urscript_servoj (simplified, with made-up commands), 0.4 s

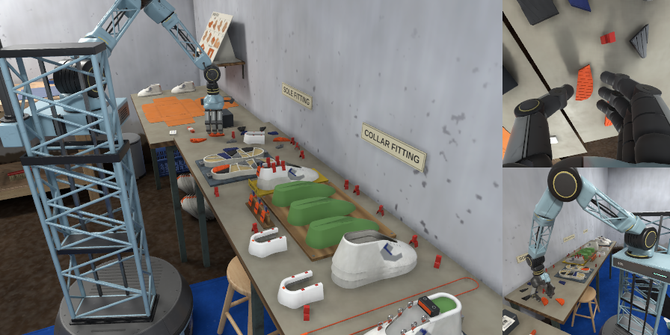R joints 18 53 -33 107 49 35 100, 518 -434 46, 0 0 -100, -100 5 0, 44, tips 0 -35 176, 30 33 178, 0 33 178, -30 33 179. Torso joints 626. Base. Camera -1347 -595 717, 90 -1 -44, -2 -100 -3
servoj([0.3187, 0.9300, -0.5733, 1.8726, 0.8576, 0.6108, 1.7440])
rq_move(181)
set_thumb([0.000, -0.035, 0.176])
set_index([0.030, 0.033, 0.178])
set_middle([0.000, 0.033, 0.178])
set_ring([-0.030, 0.033, 0.179])
set_torso([0.626])
set_base([0.000, 0.000, 0.0000])

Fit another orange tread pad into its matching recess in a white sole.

servoj([0.3267, 0.9531, -0.5574, 1.8636, 0.8747, 0.5954, 1.7441])
set_ring([-0.030, 0.033, 0.178])
set_base([0.000, 0.000, 0.0002])
